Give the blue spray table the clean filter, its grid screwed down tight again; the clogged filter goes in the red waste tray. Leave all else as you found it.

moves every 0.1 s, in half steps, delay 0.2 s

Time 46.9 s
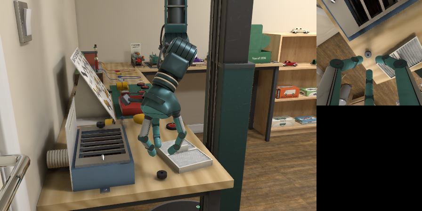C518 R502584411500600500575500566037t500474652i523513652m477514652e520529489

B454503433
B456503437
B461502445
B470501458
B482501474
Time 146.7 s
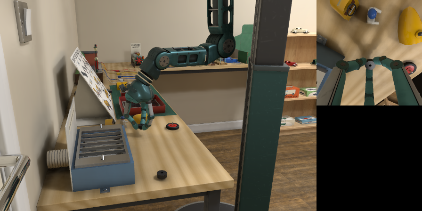C518 R482592475500600500596500529019t500484652i517510652m484509652e555530511

R427440446
R430444447500502500500
R429460445
R431482448500502500500
R453510465
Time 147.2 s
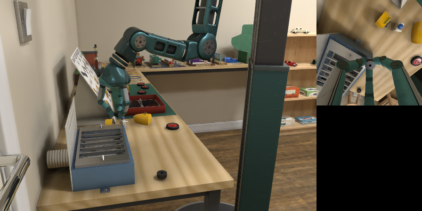C518 R461575459501600500596499527019t500484652i517510652m484509651e533528498

R480532485t500510496i486492493m512494495
R496528498t500511495i485491492m513493494
Ri485491492
Ri484490492m514493493
Ri484490491m514493493
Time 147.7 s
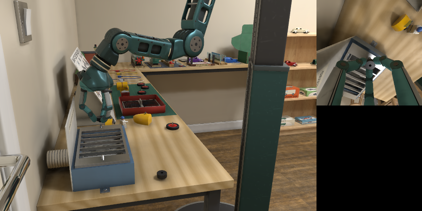C518 R455579455501600500596499526019t500484652i517510652m484509652e527526494

Rt500511495i484490491m514493493
Rt500512494m515493492
Ri483490490m515493492
hold
hold
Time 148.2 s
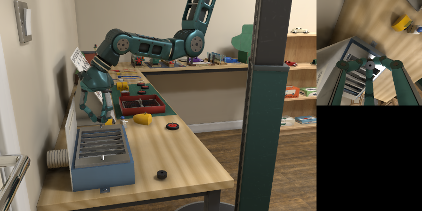C518 R455579455501600500596499526019t500484652i517510652m484509652e527526494

R497504500498500501500
R496510498
R497514500
R500512500i484490491m515493492
R500506500i484490491m515493492
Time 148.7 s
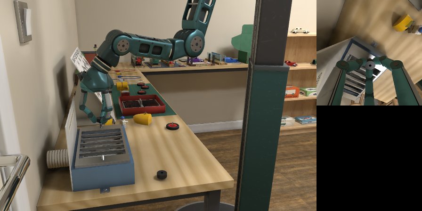C518 R454581455500600500596500527019t500484652i517510652m484509652e527526494

Ri484490491m515493493
Ri484490491m515493493
Ri484490490m515493492
Ri483490491m515493492
R500502500i484490491m515493492
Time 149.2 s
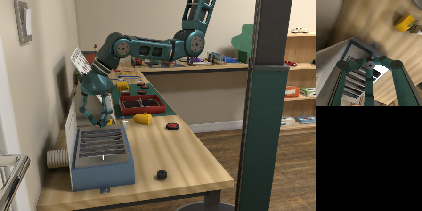C518 R454582455500600500596500527019t500484652i517510652m484509652e527526494

R500506500i484490491m515493492
R501508502i484490491m515493492
R501506502501508502500i484490491m515493492
R501504502501542502500i484490491m515493492
R503500500500580500500i483489490m515493492
R502500499500602500500i483489490m515493492
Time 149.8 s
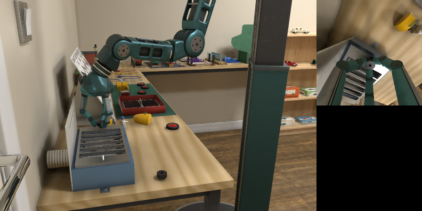C518 R454583455500600500598500521019t500484652i517510652m484509652e527526494

R502502499500608500500i484489490m515494492
R502500499500610500500i484489491m515494493
R500500497500612500500i484489491m515494493
R502500496502612499500i484489491m515494492
R502500496500612497500i484489491m515494493
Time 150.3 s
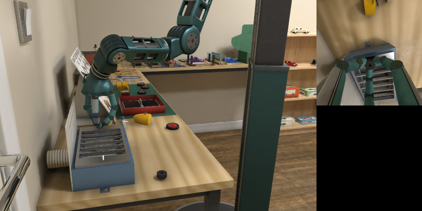C518 R454584455499600500573500432019t500484652i517510652m485509652e518520483

R499500496499612498500i484489491m515494493
R499500496499612498500i484489491m515494493
R498500494499610498500t501512494i484489491m514494493
R498500494499610498500i484489491m515494493
R498500494499612498500t501512494i484489491m515494492
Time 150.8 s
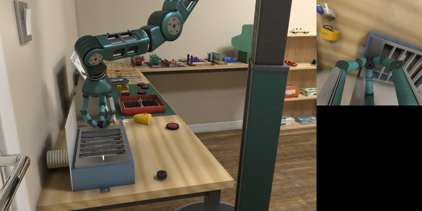C518 R455584455499600501479500402019t500484652i517510652m485509652e501506474

R498500494499612498500t501513494i484489491m515494493
R497500495497612500500t501513494i484489491m515494493
R497500495497612500500t501512494i484489491m515494492
R495500496498612501500t501512494i484489491m515494492
R495500496497614502500t501513494i484489491m515494492
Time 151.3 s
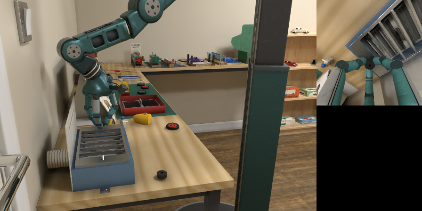C518 R455584455501600502403501477019t500484652i516509652m485509652e491499478

R495500496497614502500t501513494i485489491m515494492
R493500497496612501500t501513494i485489491m515494492
R493500497496612501500t501513494i485489491m515494492
R494500499497612502500t501512494i485489491m515494492
R494500499497612502500t501512494i485489491m515494492
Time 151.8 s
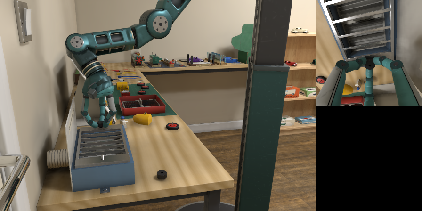C518 R455584455501600501431500573019t500484652i516509652m484509652e503514490

R496500501498614501500t501512494i485489491m515494492
R496498501500612503500t501512494i485489491m515494492
R496500501500612503500i485488491m515494493
R497500502498610504500t501512494i485488491m515494492
R498498501498606504500t501512495i485488491m515493493
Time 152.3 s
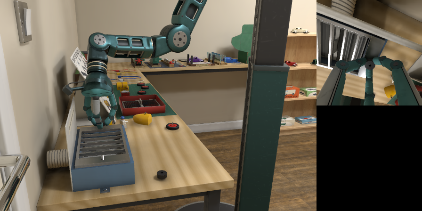C518 R455584455501600501517499599019t500484652i516509652m484509652e520524496

R498498501500574503500t501512495i485488491m515493493
R498498501498534501500i485488491m515493493
Rt501512494i484488491m515493492
Rt501512494i484488491m515493492
Rt501511495i486489492m514494493
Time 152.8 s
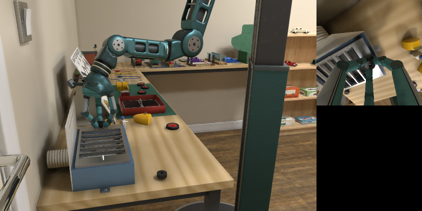C518 R454584455500600499573500568019t500484652i516509652m484509652e526526497

R498498501501498502500t500505498i493495497m506497497
Rt500499500i500500499m499500500
R500498500500496500500t500499500i501500500
R500498500500492500500t500498500i501501500m499501500
R498498501500462500500t500498500i501501500m498501500
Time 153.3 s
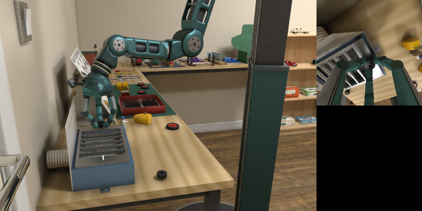C518 R455583455500600500572501569022t500482653i518510652m483510652e527526497

R500498503500424500500t500496500i503502500m497502500
R501498502500402500500t500492500i506504500m493504500
R500500500500392500500i505503500m495503500
R497500500500390500500i502501500m497502500
R497500500499390498500t500498500
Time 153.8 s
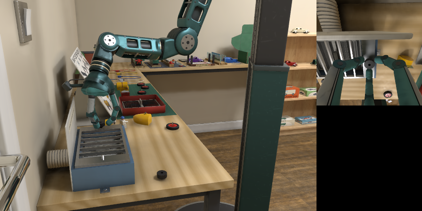C518 R455583455500600500512500599036t500475653i523513652m477513652e519524496

R497500500499390498500
R499498498500390500500
R500498500500390500500
R500500500502390499500i501500500
R499500498502390499500
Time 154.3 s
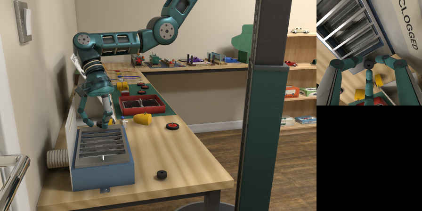C518 R454583455500600500421500562038t500473653i523513652m476514653e501513489

R500498497500390497500
R502498499500390497500
R502500499500390500500
R502500499500390500500
R503500500499390498500
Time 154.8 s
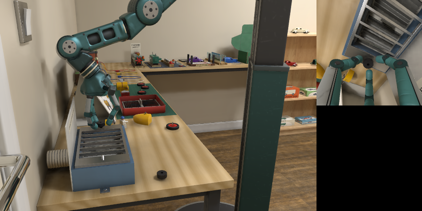C518 R454583455501600500407501464038t500473653i524514652m476514652e490498476

R502500499500390500500
R503500500501390502500
R501500502500390503500
R501500502500392500500
R503500500500392500500
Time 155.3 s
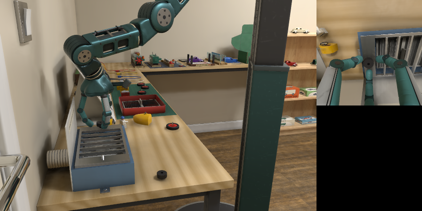C518 R454583455500600500482500402038t500473653i524514652m476514652e503508475

R503500500500390500500
R501500502501388502500
R501500502501390502500
R501502502500392500500
R501502502500390500500
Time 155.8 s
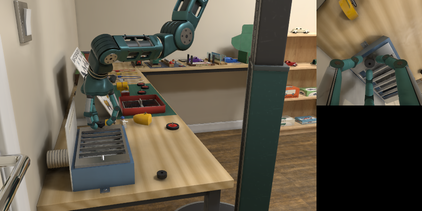C518 R454583455500600500575500434038t500473653i524514652m476514652e519521484

R501500502498392501500
R500502500498394501500
R498502501498420501500
R497500502500460503500
R498500501
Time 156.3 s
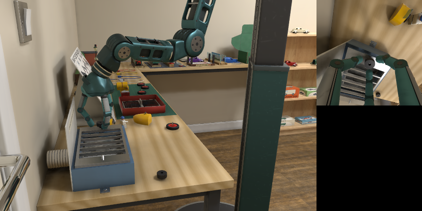C518 R454583455500600500598500521038t500473653i524514652m476514652e528526494

hold
hold
Rt500506500i496497500m505497500
Rt500511500i491495500m510494500
Rt500503499i497498499m503498499
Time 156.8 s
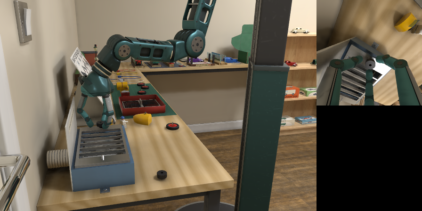C518 R454583455499600500597501526033t500476653i522513652m478513653e528526495

Rt500507497i491495496m509495496
Rt500510495i486492493m514492493
Rt500513495i483490492m516491492
hold
Rt500509496
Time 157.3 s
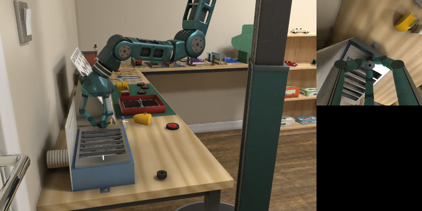C518 R454583455499600500597501526020t500484651i517510651m484509651e528526495

R500498500499522498500
R502500499500564497500
R502500499502596499500
R502500499501608502500
R502500499500612500500
R502500499500612500500
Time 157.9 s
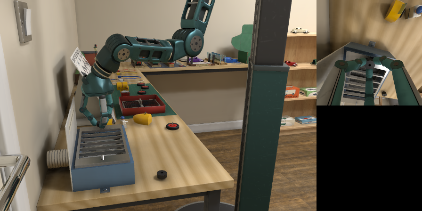C518 R454583455500600500597500475020t500483651i517510652m484509651e524524489

R500500497502612499500
R500500497502612499500
R500500497500612500500
R500500497499612498500
R499500496499612498500
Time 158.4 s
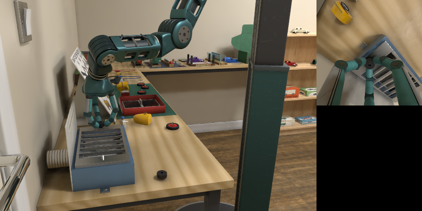C518 R454584455499600500528501404020t500483651i517510652m484509651e510514477

R499500496500612497500
R499500496499612498500
R498500497499612498500
R498500497499612498500
R498500497497612500500
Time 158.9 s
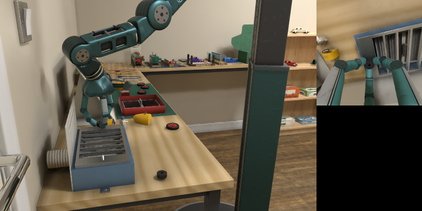C518 R455584455500600501425501434020t500482651i516509651m484509651e493499474

R498500497497612500500
R498500497497612500500
R498500497497612500500
R498500497497612502500
R499500498497612502500
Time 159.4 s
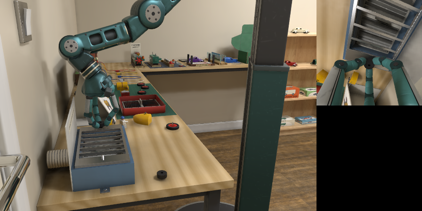C518 R455584455501600501402500521020t500482651i516509651m484509651e495507485

R499500498497612502500t500511495i487492493m513491493
R499500498498612501500
R499500498498612501500i487491492m514491492
R499500498498610501500
R499500498498610501500i487491492m514491492
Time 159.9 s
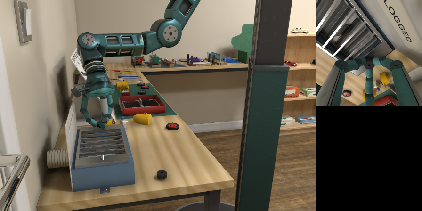C518 R455584455500600501469500595020t500483651i516509652m484509652e513521495

R500500500498610501500i486491492m514490492
R500500500500608500500i486491492m514490492
R499500498498590501500i486491492m514490492
R499500498498550501500i486491492m514490492
Ri486491492m514490492
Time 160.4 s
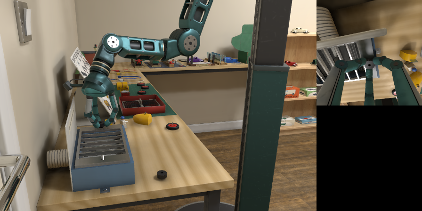C518 R455584455500600500563500577020t500483651i516510652m484509652e526526497

Ri486491492m514490492
Ri486491492m514490492
Rt500506498i491494496m508494496
R500500500500498500500t500501499i498499499m502499499
R500500500500496500500t500499500i501500500m499500500
R500500500500494500500t500498500i501501500m499501500
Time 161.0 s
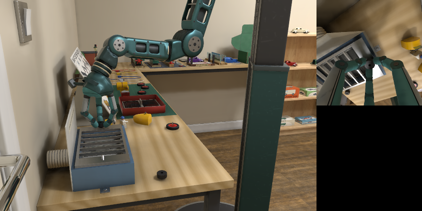C518 R455584455499600499573501568021t500483651i517510652m483510652e527526497

R500498500502478499500t500498500i501501500m499501500
R500498500502440499500t500498500i502501500m498501500
R500500500500408500500t500494500i505503500m495503500
R500500500499394498500t500494501i504502500
R498500501500390500500t500495501
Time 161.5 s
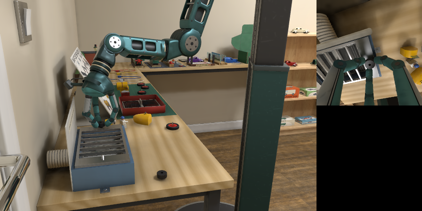C518 R455583455500600500530500595031t500477651i522512652m479512652e523525497

R498500501500390500500t500497501
R497500500500390500500
R497498500499390498500
R500498500499390498500
R500500500500390500500
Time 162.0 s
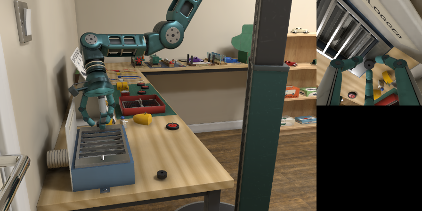C518 R454583455500600500442500581037t500473652i523513652m477513652e506516492

R499500498500390500500
R500498497502390499500
R502498499502390499500
R502500499500390500500
R502500499500390500500
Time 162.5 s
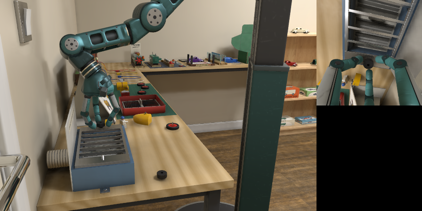C518 R454583455500600500400500492037t500473652i523513652m477513652e492502480

R502500499500390500500
R502500499500390500500
R503500500500390500500
R501500502501390502500
R501500502501390502500
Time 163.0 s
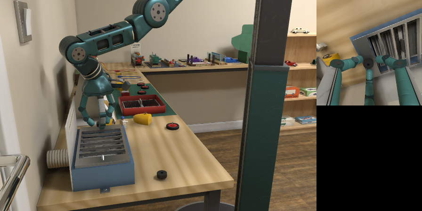C518 R454583455500600500464500407037t500473652i523513652m477513652e498504474

R500500500501390502500
R501500502500390500500
R503500500500390500500
R503500500501390502500
R501500502501390502500
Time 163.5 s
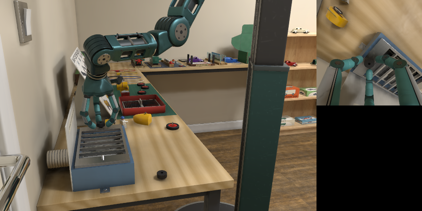C518 R454583454500600500562500421037t500473652i523513652m477513652e515518481

R501500502500390500500
R501502502500392500500
R501504502500394500500
R498504501498404501500
R497500502498444501500
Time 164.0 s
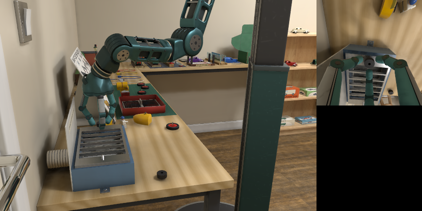C518 R455584455500600500600500510037t500473652i523513652m477513652e527525492

R498500501500480503500
hold
R500500500500500500500
hold
R500500500t500503500i498499500m502499500
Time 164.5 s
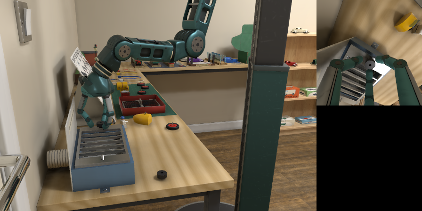C518 R454584455499600500596501526037t500473652i523513652m477513652e528526495

Rt500509500i493496500m507496500
Rt500502500i499499500m501499500
Rt500505498i493496498m507496498
Rt500503500i498499500m502499500
Rt500504500i497498500m503498500
Rt500503501i501501501m502499501
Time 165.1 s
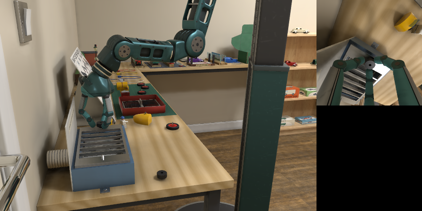C518 R454584455499600500597501526025t500480652i518511652m482510652e528526495

Rt500499500m503498500
Rt500504498i493496497m505497497
Rt500508496i487493494m509495495
R501500502500510500500t500506498i492495497m506497497
R501500502499548498500t500506497i492495496m507496496
R503500500500586497500t500508496i490494495m510494495
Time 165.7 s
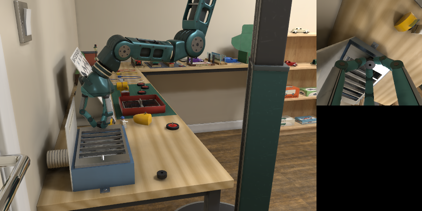C518 R454584455499600500597501523020t500482652i517510652m484509652e528526494

R502500499502606499500t500509496i489493495
R502500499501610502500t500511496i488493494m512493494
R502500499501612502500t500512495i486492493m513492493
R502500499500612500500t500512494i485491492m514492492
R502500499500612497500
